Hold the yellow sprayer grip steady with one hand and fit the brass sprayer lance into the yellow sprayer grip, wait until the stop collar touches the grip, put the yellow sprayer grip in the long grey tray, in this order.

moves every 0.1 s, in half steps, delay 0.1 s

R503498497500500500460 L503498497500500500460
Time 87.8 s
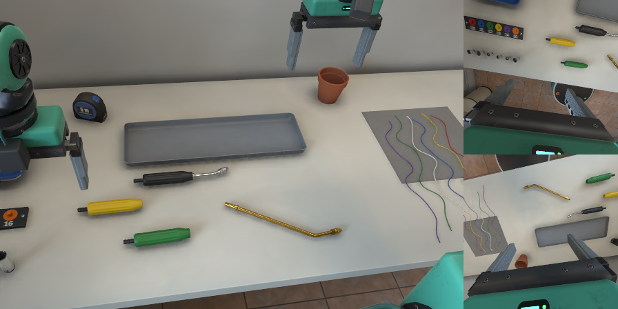C547 R546598400501600500402501483110e638553383 L441615340500600501598500518110e440549247

R498512490497514500460 L503506505504510501460
R487532481496536499460 L505520519512528502460
R477550471493558499460 L506534531517544501464
R468562463492572501460 L507542539521554499500
R466568462492578504479 L510546542524558496500
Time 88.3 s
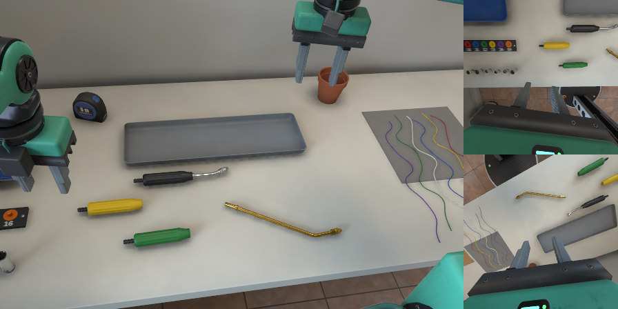C547 R543606395500600496401501514037e635555383 L441621345501600510600500494042e438555247

R468568461491578505500e483520505 L512546543523560493500
R468568461492580506500e485518503 L514546543525562492500
R466568462492580506500e485520503 L516546541524562489500
R465568464492580509500e483518502 L514546540521562486500
R464568465494578511500 L514546540518562484500
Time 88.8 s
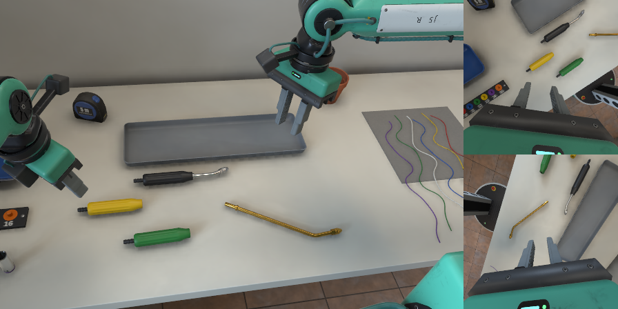C547 R533625385491599492436501576026e631561384 L444633357519595526581500441042e432572249

R464568465497578510500 L517548537518560481500
R464568465497580510500 L518546535516560480500
R467566468498578509500 L516546531512558479500
R468566469500574510500 L514548527508554481500
R475568474501564508500 L514550521507542485500
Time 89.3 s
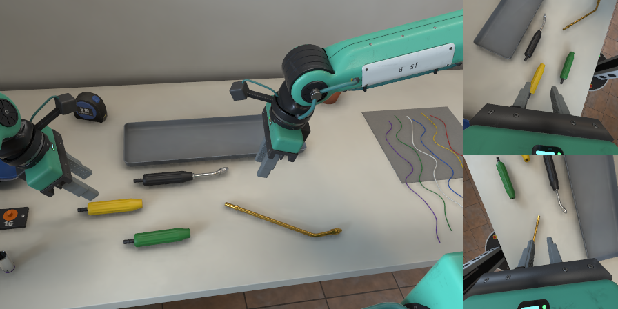C547 R523644377479598500502500600026e624562383 L447646367549585519538499407042e429601262

R481570479502552507500 L511552514504530488500
R490564484501534506500e458512489 L508548506502518494500
R496552492 L504542501501508498500
R503534497 L504528498
R503514500
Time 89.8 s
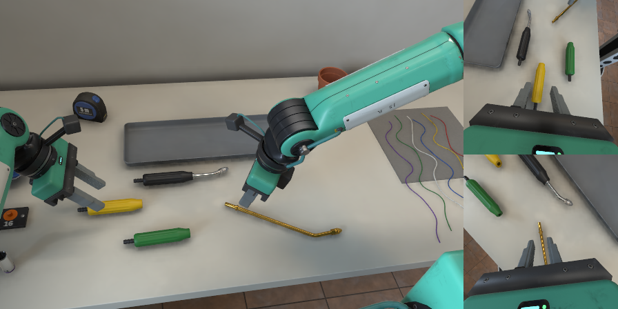C547 R518661373476597508534500594026e614563380 L448659370559580511518500402042e432618272

R503500500
hold
hold
L501498498
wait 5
R505496497 L504496495
L504494495
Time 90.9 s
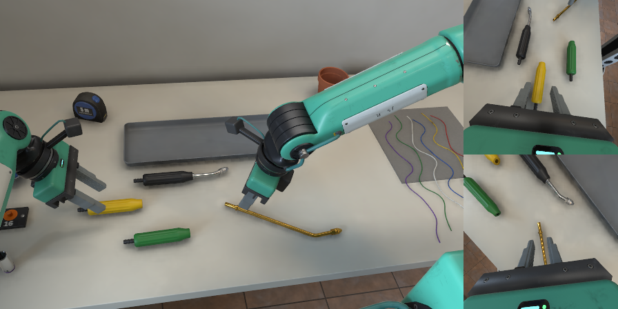C547 R519662374476597508534500594026e614565380 L448660371558580511518500402042e432618272

hold
hold
hold
L501500498
L501504498
L500508500
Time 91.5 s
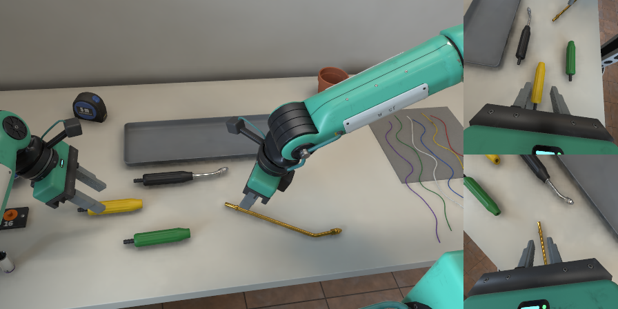C547 R519662373476597508534500594026e614564380 L449660370558580511518500402042e432618272

L498510499499500502500
L498510499
L498508499
L500508497
L501508498
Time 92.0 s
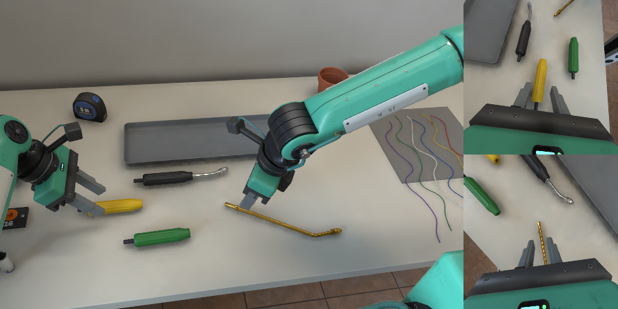C547 R519662373476597508534500594026e614564380 L448663371558581510518500402042e432619273

L501508498
L501508498
L503506497
L503506497
L501506498
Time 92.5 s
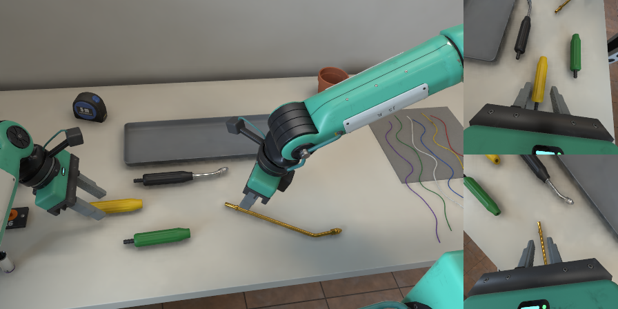C547 R519662373476597508534500594026e614564380 L448666370558581510518500402042e433620273

L503508500
L503508500
L503508497
L503508497
L503506497
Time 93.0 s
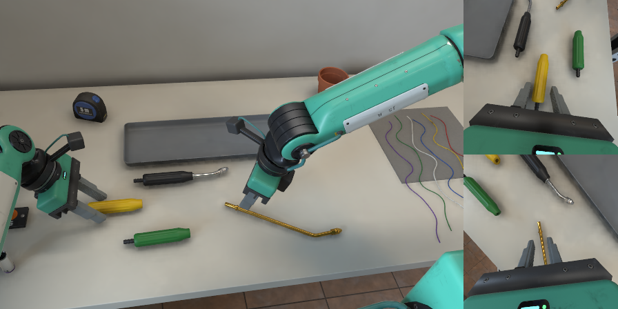C547 R519662373476597508534500594026e614564380 L448669370558581511518500402042e433621273

L503506500
L503506500
L503506497
L503498497
hold
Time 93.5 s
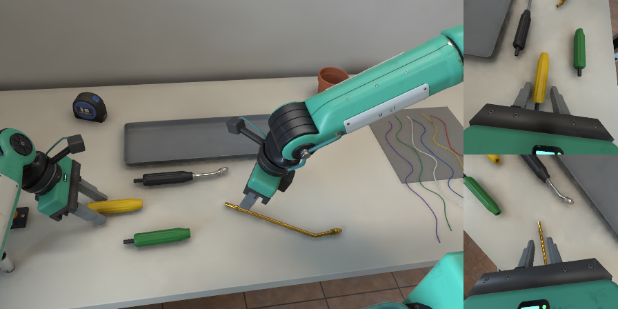C547 R519661373476597508534500594026e614564380 L448670371558581511518500402042e433622273

hold
hold
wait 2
L503498500500500500460
L503498500500500500460
L503498497500500500468
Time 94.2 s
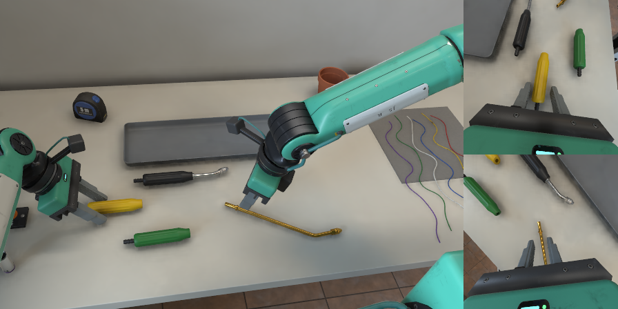C547 R519662373476597508534500594026e614564380 L448670371558581511518500402032e433622273

hold
hold
hold
R501500498
R501504498
R501508498
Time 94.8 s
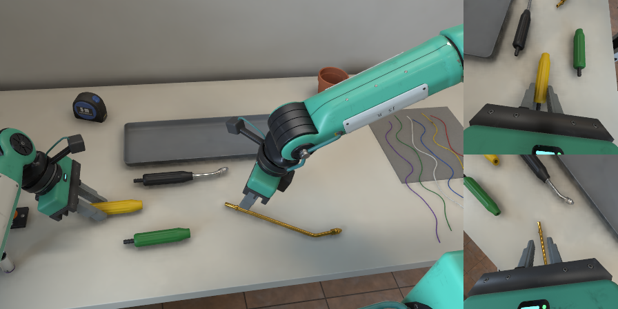C547 R519662373476597508534500594026e614565380 L448670370558581511518500402024e433622273

R503510497
R503510497
R503510497500502500500
R501510498
R501510498
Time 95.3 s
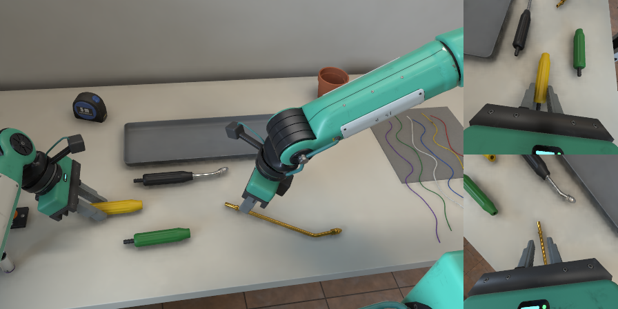C547 R519665373476597509535500594026e613566380 L448670370558581511518500402024e433622273

R501510498
R501508498
R501508498
R503508497
R503510497
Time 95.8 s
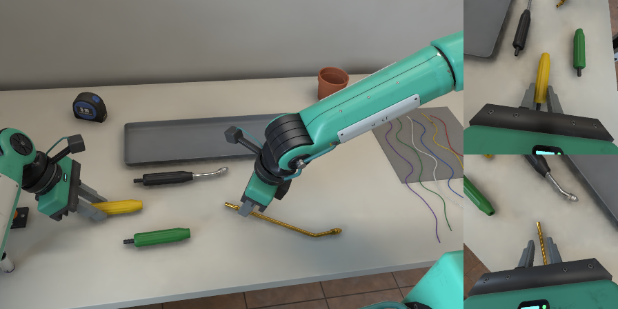C547 R519668373476597508535500594026e612568380 L448670370558581511518500402024e433622273

R501510498
R503510500
R503508500
R501508498
R501506498
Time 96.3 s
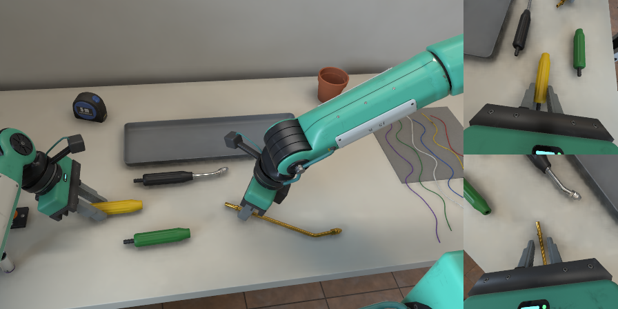C547 R519671373476597509535500594026e611570380 L448670370558581511518500402024e433622273

R501506498
R503506500
R503506497
R501498498
hold
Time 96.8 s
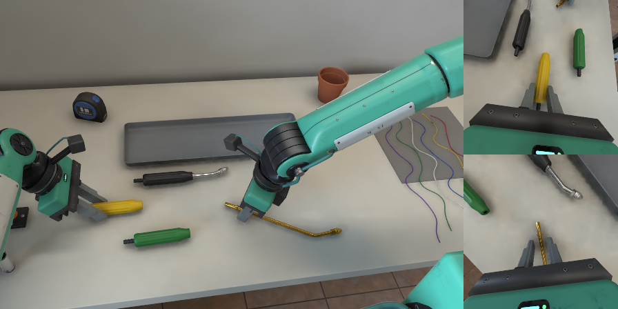C547 R519672373476597509535500594027e611571380 L448670370558581511518500402024e433622273

hold
R504498498
hold
hold
R501498498500500500474
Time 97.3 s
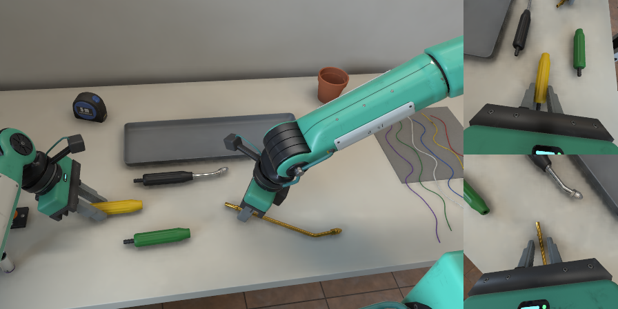C547 R519672373476597509535500594026e611571380 L448670370558581511518500402024e433622273

hold
R503498497
hold
hold
hold
R503482500 L501472498
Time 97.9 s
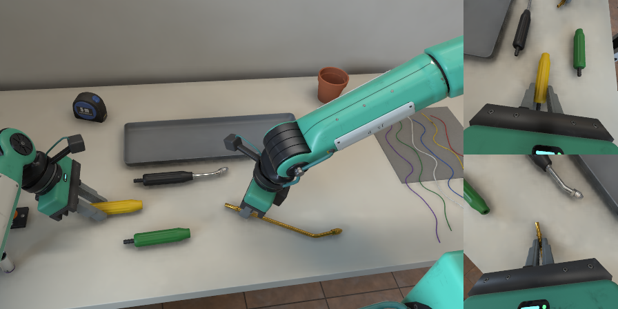C547 R519672373476597509535500594007e611571380 L448670370558581511518500402024e433622273

R503466500 L504446501
R504448501 L522426510500504500500
R509440508500496500500 L545422524500506500500
R517442527500488500500 L572444541500510500500
R526452544501480498500 L593472550500514500500
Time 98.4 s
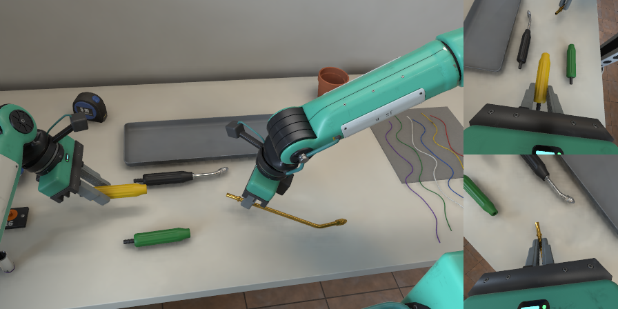C547 R519662374476597509534500594007e614566380 L452656373558581509516500401024e433620276

R530468552501476498500 L601488556500516500500
R530480552501478498500 L599492555501516498500
R526484547500480500500 L592492549501514498500
R523484542500482500500 L581492543500512500500
R513484534500484500500 L569494536502510501500
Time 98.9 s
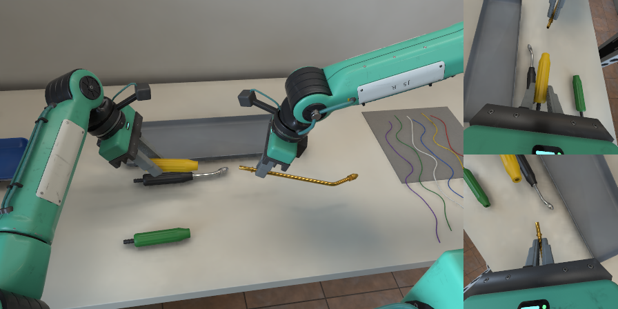C547 R526654387476597504515500599007e626567385 L476652387559581501503500400024e440630295

R504484527501488498500 L557494528503508500500
R496486515501494498500 L543496520501506498500e518504538
R491486505 L531496515500506500500
L518496507
L509496502
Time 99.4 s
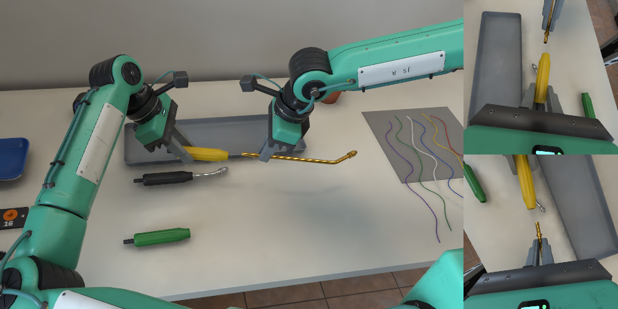C547 R526651393476597502506499600007e628568386 L490652395559581497495500400024e445633307

hold
R501496498500498500500
hold
hold
hold
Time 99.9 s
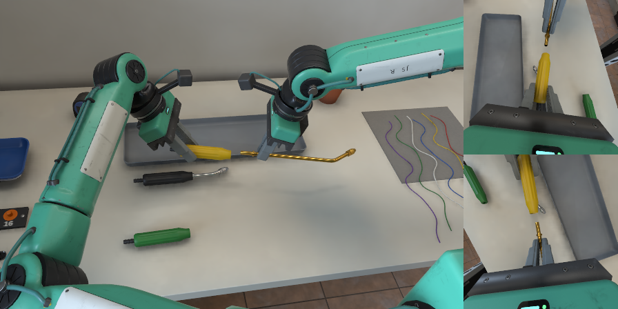C547 R526651394476597502505499600007e627568386 L491651395559581497494500400024e446633308

R494504495
R488508493
R487506494
R491500498
hold
